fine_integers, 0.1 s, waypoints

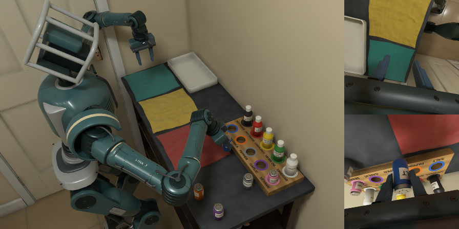R 520 -256 904, 49 -2 -87, 2 100 -1, 35. L 373 246 1056, 1 -1 -100, -100 -1 -1, 50. Base. Camera 89 -1001 1897, 21 69 -69, 92 -38 -11
51960,-25583,90355,305,26270,-161,3503,37266,24608,105606,-22261,22107,-202,5042,0,0,0

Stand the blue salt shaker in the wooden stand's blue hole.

52945,-24247,90785,441,26273,-151,3048,37249,24607,105637,-22093,22283,-201,5042,10,-4,0
